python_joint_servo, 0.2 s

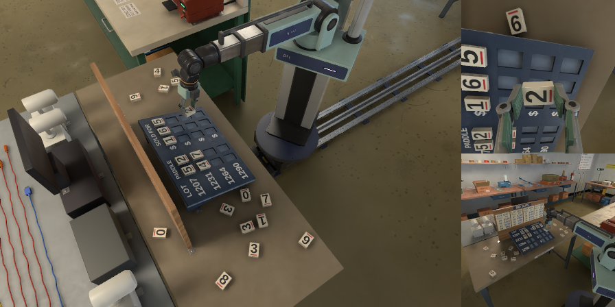R joints 30 94 77 77 -1 -83 81, 614 -329 136, 15 -10 -98, -92 34 -17, 46. Torso joints 682. Base. Camera 1271 192 1100, -47 -23 -85, -44 90 0
arm.servo_j([0.525, 1.633, 0.077, 0.077, -0.010, -1.457, 1.406])
arm.gripper.move(0.046)
torso.move(0.682)
base.move(0.000, 0.000, 0.000)

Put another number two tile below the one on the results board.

arm.servo_j([0.442, 1.613, 0.088, 0.088, -0.029, -1.344, 1.617])
arm.gripper.move(0.036)
